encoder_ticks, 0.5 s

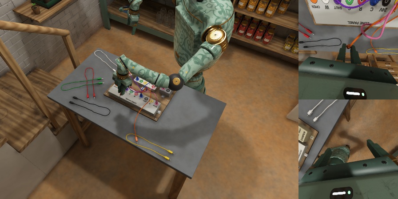R joints 93 76 -92 133 -134 97 -151, 387 -312 198, 21 -1 -98, -1 -100 1, 110. L joints 69 23 -54 75 92 -125 -69, 598 200 161, 18 10 -98, -49 87 0, 15. Torso joints 364. Base. Camera 706 1003 1195, -19 -55 -81, -94 33 0
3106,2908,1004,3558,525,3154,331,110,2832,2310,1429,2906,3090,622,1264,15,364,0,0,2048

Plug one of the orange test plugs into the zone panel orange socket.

3105,2908,1004,3558,526,3153,331,110,2913,2155,1440,2635,3246,617,1602,0,364,0,0,2048
